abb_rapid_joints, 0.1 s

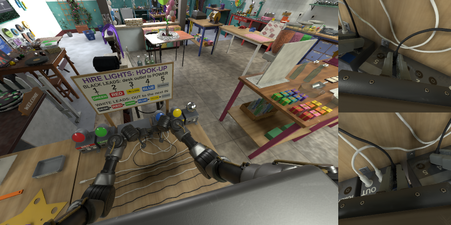R joints 25 -3 -24 76 -35 -75 56, 576 -30 48, 33 18 -93, -10 98 16, 10. L joints 18 -1 -15 84 -41 -71 67, 564 70 48, 38 -25 -89, -10 94 -31, 10. Torso joints 935. Base. Camera 127 -16 768, 65 -14 -75, -21 -98 0
T_ROB_R: MoveAbsJ [24.5,-3.1,-23.9,75.8,-35.2,-74.7,56.2], vmax, fine, tool0;
T_ROB_R: g_MoveTo 10.2;
T_ROB_L: MoveAbsJ [18.3,-0.8,-15.0,83.7,-41.0,-71.1,67.2], vmax, fine, tool0;
T_ROB_L: g_MoveTo 10.3;
Set_torso [934.5];
Set_base [0.0,0.0,0.0];

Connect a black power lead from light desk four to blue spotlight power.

T_ROB_R: MoveAbsJ [24.5,-3.1,-23.7,75.9,-35.3,-74.8,56.2], vmax, fine, tool0;
T_ROB_R: g_MoveTo 21.2;
T_ROB_L: MoveAbsJ [18.4,-0.9,-15.1,83.7,-41.2,-72.0,67.3], vmax, fine, tool0;
T_ROB_L: g_MoveTo 21.3;
Set_base [-0.1,0.0,0.0];
